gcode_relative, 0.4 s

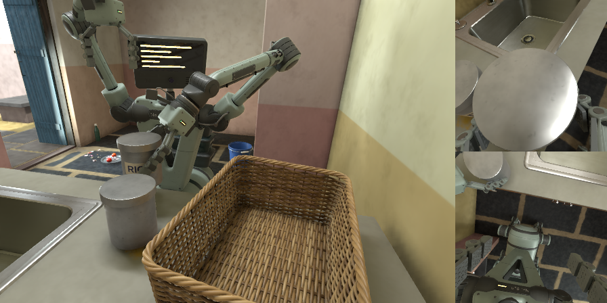R 407 -13 299, 0 0 -100, 0 -100 0, 116. L 558 138 97, 47 -50 -72, -73 -68 0, 88. Camera 1040 441 346, -91 -18 -37, -20 98 4

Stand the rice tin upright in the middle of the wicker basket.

T2 G91 G1 X12.1 Y24.9 Z83.4 A-0.2 B0.0 C7.2 S78.0
